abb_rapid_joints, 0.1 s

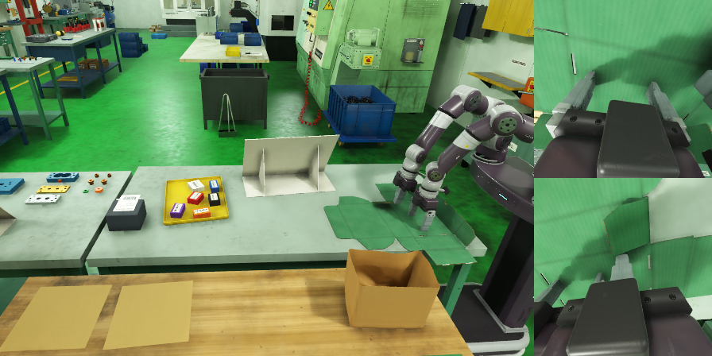R joints -17 36 20 91 -5 25 19, 495 -69 890, 14 0 -99, 4 -100 0, 0. L joints -22 34 27 91 -3 25 27, 448 41 866, 6 0 -100, 5 -100 0, 94. Torso joints 709. Base. Camera 1157 1140 1695, -7 -87 -49, -100 7 2
T_ROB_R: MoveAbsJ [-16.5,36.3,20.1,91.0,-5.0,24.9,18.9], vmax, fine, tool0;
T_ROB_R: g_MoveTo 0.0;
T_ROB_L: MoveAbsJ [-21.6,34.0,27.2,90.5,-3.3,25.0,27.2], vmax, fine, tool0;
T_ROB_L: g_MoveTo 93.9;
Set_torso [709.3];
Set_base [0.0,0.0,0.0];

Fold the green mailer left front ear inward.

T_ROB_R: MoveAbsJ [-16.9,35.4,20.4,92.0,-4.7,25.2,19.0], vmax, fine, tool0;
T_ROB_R: g_MoveTo 0.5;
T_ROB_L: MoveAbsJ [-21.5,34.9,27.8,90.3,-3.1,23.4,26.5], vmax, fine, tool0;
T_ROB_L: g_MoveTo 94.0;
Set_torso [708.4];
